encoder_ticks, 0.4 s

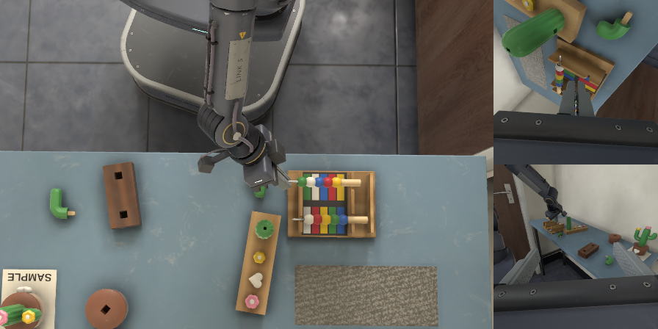R joints 92 12 48 102 50 97 50, 356 -316 277, 34 93 -11, 94 -33 11, 110. L joints -52 34 -61 113 -42 42 148, 446 337 111, 18 59 -79, -82 -36 -45, 3. Torso joints 391. Base. Camera 604 321 1434, -12 -5 -99, -34 94 0
3095,2183,2599,3213,2622,3156,2615,110,1460,2435,1357,3330,1576,2522,3729,3,391,0,0,2048

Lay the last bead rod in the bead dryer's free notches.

3095,2182,2599,3213,2622,3157,2615,110,1467,2576,1317,3373,1516,2423,3840,0,391,0,0,2048
